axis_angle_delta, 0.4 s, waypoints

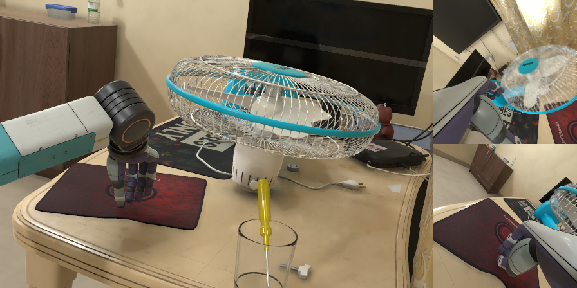R 500 -256 26, 4 8 -100, 43 90 9, 4, tips 15 38 122, 21 57 122, 4 57 123, -12 57 119, -28 59 108. L 604 -63 382, 0 0 -100, -100 0 0, 93, tips 15 10 122, 21 -103 119, 4 -105 123, -13 -106 119, -28 -102 98. Camera 267 -1095 402, 41 86 -29, 91 -40 12

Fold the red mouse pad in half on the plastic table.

right position: 0.0 0.0 0.0; rotation: -0.82 0.57 0.06 0.2; gripper: 1.2; thumb: 0.0 -0.4 0.0; index: 0.0 0.5 0.1; middle: 0.0 0.4 -0.1; ring: 0.0 0.5 0.0; little: 0.1 0.5 0.0
left position: 0.0 0.0 0.0
